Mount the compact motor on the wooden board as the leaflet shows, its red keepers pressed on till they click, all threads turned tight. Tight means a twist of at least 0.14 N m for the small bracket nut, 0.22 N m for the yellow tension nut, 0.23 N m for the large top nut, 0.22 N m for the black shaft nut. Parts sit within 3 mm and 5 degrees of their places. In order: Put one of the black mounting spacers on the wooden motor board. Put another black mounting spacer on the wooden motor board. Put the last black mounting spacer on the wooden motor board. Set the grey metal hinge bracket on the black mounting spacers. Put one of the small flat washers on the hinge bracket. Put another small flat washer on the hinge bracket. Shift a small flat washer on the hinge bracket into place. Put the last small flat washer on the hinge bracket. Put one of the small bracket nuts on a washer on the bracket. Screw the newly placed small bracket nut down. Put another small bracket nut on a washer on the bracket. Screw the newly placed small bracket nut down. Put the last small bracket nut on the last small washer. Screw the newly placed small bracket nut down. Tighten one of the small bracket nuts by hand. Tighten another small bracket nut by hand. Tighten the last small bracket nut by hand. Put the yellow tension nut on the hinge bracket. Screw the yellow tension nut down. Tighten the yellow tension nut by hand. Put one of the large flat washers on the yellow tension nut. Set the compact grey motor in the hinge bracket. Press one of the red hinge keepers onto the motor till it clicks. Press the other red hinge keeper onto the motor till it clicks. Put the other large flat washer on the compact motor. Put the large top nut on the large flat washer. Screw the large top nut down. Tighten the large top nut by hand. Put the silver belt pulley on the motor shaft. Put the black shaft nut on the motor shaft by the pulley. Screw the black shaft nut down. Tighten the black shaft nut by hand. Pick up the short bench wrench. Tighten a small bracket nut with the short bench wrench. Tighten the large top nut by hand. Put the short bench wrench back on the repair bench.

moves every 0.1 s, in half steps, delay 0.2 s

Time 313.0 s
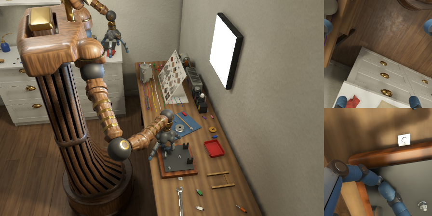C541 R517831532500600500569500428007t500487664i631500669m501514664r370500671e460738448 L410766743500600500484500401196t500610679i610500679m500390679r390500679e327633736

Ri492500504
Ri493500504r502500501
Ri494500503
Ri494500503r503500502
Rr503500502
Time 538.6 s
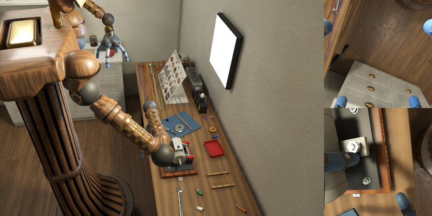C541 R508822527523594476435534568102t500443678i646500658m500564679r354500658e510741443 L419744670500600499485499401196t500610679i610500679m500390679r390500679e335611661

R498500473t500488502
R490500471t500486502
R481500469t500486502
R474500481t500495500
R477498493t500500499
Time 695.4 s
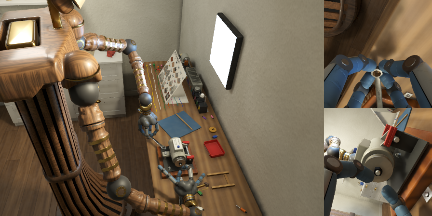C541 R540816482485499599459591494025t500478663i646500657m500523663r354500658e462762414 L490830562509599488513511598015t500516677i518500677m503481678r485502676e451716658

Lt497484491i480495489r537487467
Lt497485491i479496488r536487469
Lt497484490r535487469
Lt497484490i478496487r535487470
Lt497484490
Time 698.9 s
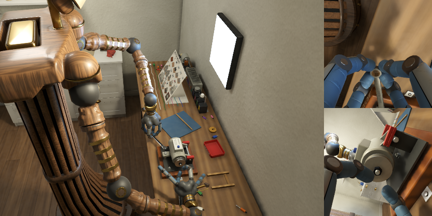C541 R540817481485499599459591494025t500478663i646500657m500523663r354500658e462762414 L495830564504600492527507596015t500515677i519499677m503481678r486502676e458711655

L511498510500508500500
L512498509500510500500
L512498509499510498500
L512498509499510498500e511484495
L512498509500510500500i471500480m484543465r531485476
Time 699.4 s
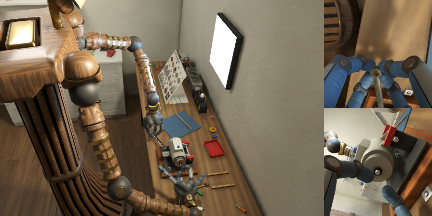C541 R540817481485499599459591494025t500478663i646500657m500523663r354500658e462762414 L498830565503600491535507593015t500515677i519499677m503480678r486502676e459708655

L512498509500510500500
L512500509500510500500
L514498508502510499500
L514498508502508499500
hold
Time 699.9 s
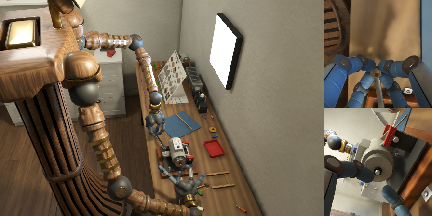C541 R540816481485499599459591494025t500478663i646500657m500523663r354500658e462762414 L501830567502600491545507589015t500515677i518499676m503480678r486502676e462705654

hold
Lt500483489i471500479
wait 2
L497498499500496500500
L493498500500494500500
L493498500
L493498504
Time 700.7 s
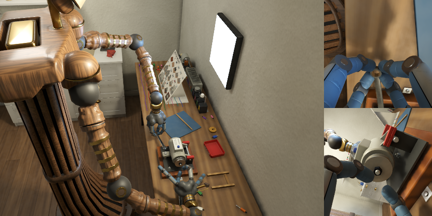C541 R540817481485499599459591494025t500478663i646500657m500523663r354500658e462762414 L502830567502600491545507589015t500515677i518499676m503480678r486502676e462705654

L492498507500498500500
L493498511
L490500515
L489498516
L485498518t500486491i478499484r537485473
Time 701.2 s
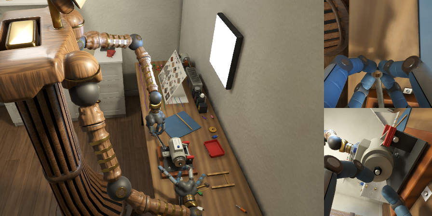C541 R540817481485499599459591494025t500478663i646500657m500523663r354500658e462762414 L500829568503600491544507590014t500513676i514500674m499480678r481501678e460705656

L485498521m491544464r539485472
L484498524i482499487m492545463r540486470
L487494517t499488492i484498489r541485469
L489496509t499488492m493544463
L493498504t499491494i488498492m494541467r538486472
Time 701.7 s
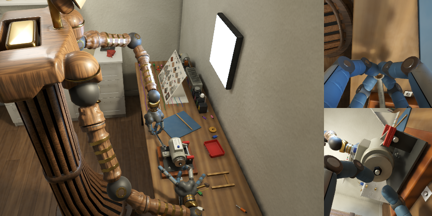C541 R540816482485499599459591494025t500478663i646500657m500523663r354500658e462762414 L497829572503600491543507590013t500511675i509500671m495479679r478501679e457704659

Lt499491494i488497493r539486472
Lt498491494i489497493
Lt498491494i489497493m494541467
Lt498491494i489497493r539487471
L498498501t498491495i490496494
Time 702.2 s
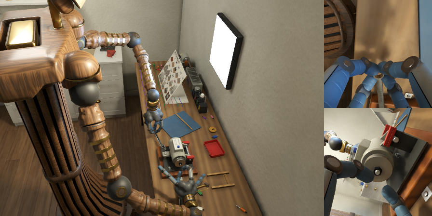C541 R540817481485499599459591494025t500478663i646500657m500523663r354500658e462762414 L497829573502600491544507590013t500512675i510500672m496480679r478500679e457703659

L506498506496502498500t498491495m494541467
L515498510495506496500t497491495i490496495r539487471
L522500510493508497500t497494497i497494499m495535475r533489477
L527500509495508499500t497495497m495534476
L537498510497510499500t497494497i497494499m495537473r538490473
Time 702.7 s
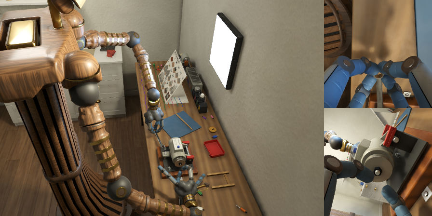C541 R540817481485499599459591494025t500478663i646500657m500523663r354500658e462762414 L499829574503599489545508589013t500513676i511501672m497480678r479500679e457703660

L546496510499512498500t497494497m494539470r539491471e524482485
L551498511499512498500t497494496
L552498508499512498500t497490494i490496494m493541468r538490471
L548498501499510498500t497487492i485496491m493543465r540490468
L543498490500510500500t497485490i482496488m493544463r543491465
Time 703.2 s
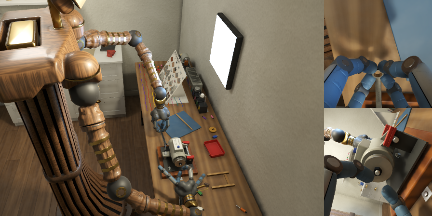C541 R540817481485499599459591494025t500478663i646500657m500523663r354500658e462762414 L512829576503599486555510583014t500514677i514499675m500480678r481501678e462700657

L533498478500508500500t497485490i483496489m493543464r541490467
L525498468t497485491
L523498465499502498500t497486491i484497490e528506465
L522500463499502498500t497486492i484497491
L520498464499502498500t497486492i485497491m492544464
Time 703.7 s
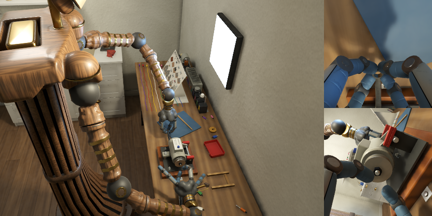C541 R540817481485499599459591494025t500478663i646500657m500523663r354500658e462762414 L522829571502599486561510579013t500513676i513499674m500480678r481500678e469701648

L519498465499502498500t497486492
L517498471t497486491
L511498479500502500500t497486491i485497491r541489466
L504498491t497486492i486497492
L499498498t497487492
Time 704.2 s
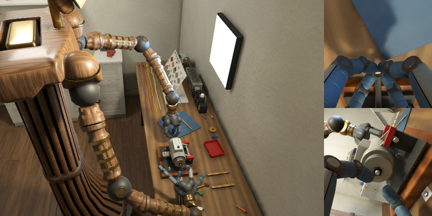C541 R540817481485499599459591494025t500478663i646500657m500523663r354500658e462762414 L528829562502599486562510578013t500513676i514499674m500480678r481500678e474703641

L498498501499500498500t497487492m492544463
Lt496487492
L496498500t496487492i487497493r542489466
L493502500497498499500t496487492
L493504500495494499500t496487492
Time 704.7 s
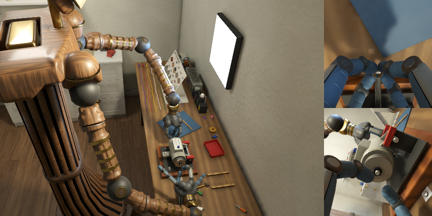C541 R540817481485499599459591494025t500478663i646500657m500523663r354500658e461762414 L529829561502599486563510577013t500513676i514499674m500480678r481500678e474703641

L489502497497492499500t496487492m491544463
L485500495497490499500t496487492e502500499
L483498492498486501500t496487492i488497493r542488465e502500499
L482496490500482500500t496487492
L479498489500482500500t496487492
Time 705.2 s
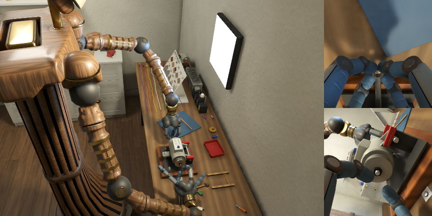C541 R540817481485499599459591494025t500478663i646500657m500523663r354500658e461763414 L526830560503599484557511581013t500513676i514499674m500480678r481500678e473703642

L479498489500484500500t496487492
L481498488499484498500t496487492
L480498486499484498500t496487492i488497494
L483498487500484500500t496487492
L487498489500486500500t496487492
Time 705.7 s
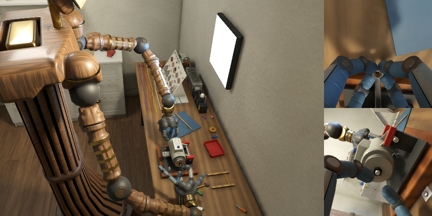C541 R540817481485499599459591494025t500478663i646500657m500523663r354500658e461763414 L522830557506599485545511589013t500513676i514499674m500480678r481500678e471705643

L489498493500492500500t496487492
L491498496498496501500t496487492
L495498499t496487492
L496498500500498500500t496487492
Lt496487492
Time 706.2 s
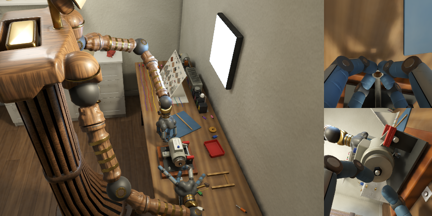C541 R540817481485499599459591494025t500478663i646500657m500523663r354500658e461763414 L519830554507599485535511593013t500513676i514499675m500480678r481500678e470707643

Lt496487492
L498500501t496487492i489497494
L500500500499500498500t496487492
L500502500t496487492
L500502500t496487492
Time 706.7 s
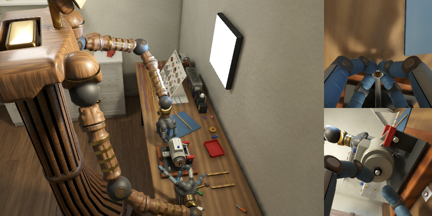C541 R540817481485499599459591494025t500478663i646500657m500523663r354500658e461763414 L519830554507599486534511593013t500513676i514499675m500480678r481500678e470707643

L499502498t496487492
L501502497t496487492
L501500497t496487492
L501498495t496487492r542489465
L503496493t496487492e508496490
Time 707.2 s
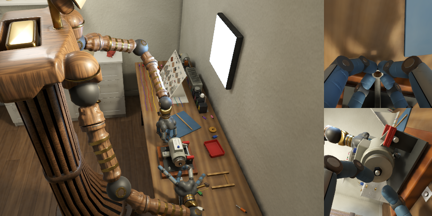C541 R540817481485499599459591494025t500478663i646500657m500523663r354500658e461763414 L520831554507599486534511593014t500513676i514499675m501481678r481500678e470708642

L504496491t496487492
L505496490t496486492
L506496487t496486491i488495493
L506496487t496485491i487495493
Lt497485491
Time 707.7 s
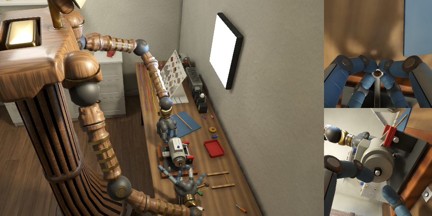C541 R540816482485499599459591494025t500478663i646500657m500523663r354500658e462763414 L521831554507599486534511594014t500515677i516500676m502482678r483501677e472708641

L503496486t497484490i485495492
Lt497484490m487542464
Lt500475482i467500475m497538472r536499473
L502494487
L499492487
L494490487495502499500i469497477r536497472
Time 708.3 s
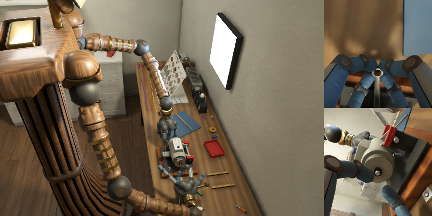C541 R540816482485499599459591494025t500478663i646500657m500523663r354500658e462763414 L521831554507599487534510594014t500516677i516502675m503483677r483503677e472708640

L494492490
L496494493
L499494494
L500496496
L501496497i470499478m498538471r537496471
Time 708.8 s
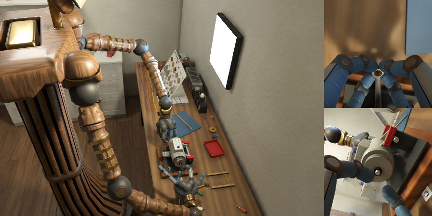C541 R540816481485499599459591494025t500478663i646500657m500523663r354500658e462763414 L520830553507599485534512593014t500516677i515501674m503483677r483503677e471708642

hold
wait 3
L497496499499500498500
L498498504
L497500507
L494502509500500500500
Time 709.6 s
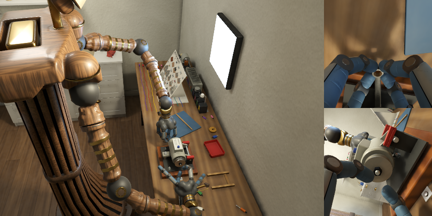C541 R540817481485499599459591494025t500478663i646500657m500523663r354500658e462763414 L520830553507599485534512593013t500515677i515501674m503482677r483503677e471707642

Lt500476484i471499479r538497471
hold
hold
Lt500480487i474494482m492537473r534502474
L498500501t500490494i487491492m483529480r526499481
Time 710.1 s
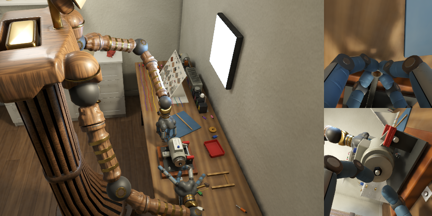C541 R540817481485499599459591494025t500478663i646500657m500523663r354500658e461763414 L519831554507599485534512593012t500514676i515505674m507482678r484499677e470708643

Li488496493m485518489r521500486
Lt500494497i490496495m494515491r516501490
Lt500509506i510497507m497492506r494501504
Lt500505506i507497507m497495506r498501504
Lt500503504i504497505m498497505
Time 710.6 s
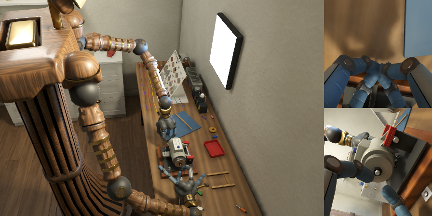C541 R540817481485499599459591494025t500478663i646500657m500523663r354500658e461763414 L520831555507599485534512593000t500508674i512503673m502491674r488499675e470708643

Lt500497501i498499502m500502502r503500501
Lt500495500i495500500m500505500r505500500
Lt500495500i494500500m500506500r505500500
Lt500495499i494500499m500506499r506500499
Lt500502499i497500499m500499499r501500499
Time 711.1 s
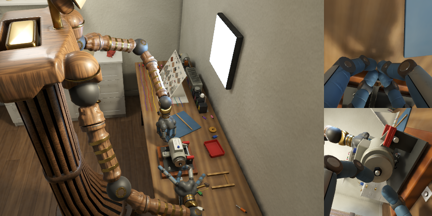C541 R540817481485499599459591494025t500478663i646500657m500523663r354500658e461763414 L520831555507599485534512593002t500511680i515500679m500489680r487500680e470708643

L496490505t500508499i503500499m500493498r495500498
L495482508t500514499i509500498m499487498r489500498
L496476505t500513499i511500499m499486499r488500499
L497476499
L502482492503504501500t500503500m500495501
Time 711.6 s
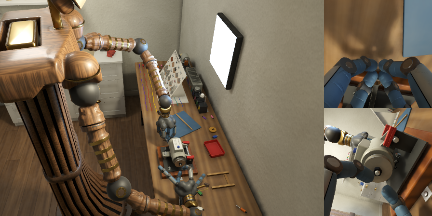C541 R540817481485499599459591494025t500478663i646500657m500523663r354500658e461763414 L519829555507599485534512593014t500518679i516500679m500484678r484500678e470707644

L504490488507510503500
L508494483509514504500
L511496479509514504500
L507498481509512504500
L506500487507510503500
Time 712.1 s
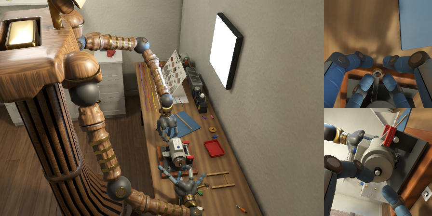C541 R540817481485499599459591494025t500478663i646500657m500523663r354500658e462763414 L521825552504599489541508591032t500526679i525500679m500474679r475500679e475703638

L500498493
hold
hold
hold
L498500501
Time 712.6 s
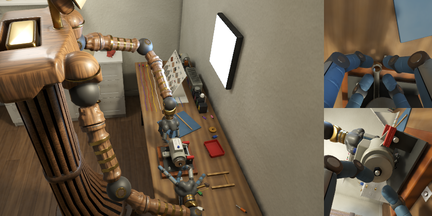C541 R540817481485499599459591494025t500478663i646500657m500523663r354500658e461763414 L522825550502600493546505589032t500526679i525500679m500474679r475500679e478702634

hold
hold
L498504497502502499500
L498510492
L497512490503502501500e512504477
